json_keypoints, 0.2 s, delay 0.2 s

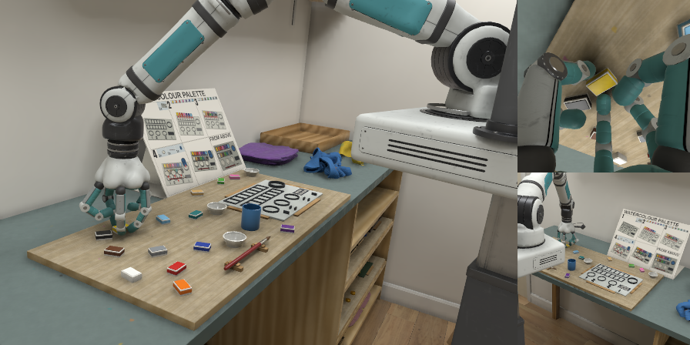R 566 395 32, 0 0 -100, -100 3 0, 27, tips 0 -28 147, 26 -8 108, 11 15 147, -11 15 147, -26 -8 109. Base. Camera -186 875 406, 62 -74 -27, -75 -65 9
{"arm": {"points": [565.4, 395.3, 152.4, 589.5, 394.5, 32.5, 542.2, 396.0, 32.3], "thumb": [0.0, -28.4, 146.7], "index": [25.8, -8.3, 108.4], "middle": [10.8, 14.7, 146.8], "ring": [-10.9, 14.8, 146.9], "little": [-25.9, -8.3, 108.6]}, "base": [0.0, 0.0, 0.000]}

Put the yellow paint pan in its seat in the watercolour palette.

{"arm": {"points": [565.4, 395.2, 152.3, 577.4, 394.8, 32.4, 554.3, 395.5, 32.3], "thumb": [0.0, -14.1, 145.8], "index": [25.4, -7.9, 108.5], "middle": [7.0, 9.5, 145.9], "ring": [-7.8, 9.2, 145.9], "little": [-26.0, -8.3, 108.5]}}
